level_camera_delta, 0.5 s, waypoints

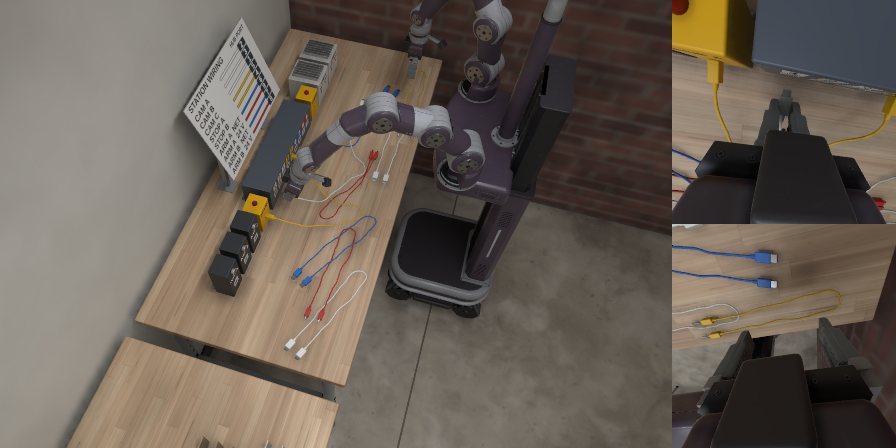R 290 1416 1560, 0 100 0, 29 0 96, 94. L -150 1488 1035, -32 94 10, 29 0 96, 17. Base. Camera 1551, 0 85 53, 100 0 0

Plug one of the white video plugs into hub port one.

R501500501 L493502502500500500483 B500500500
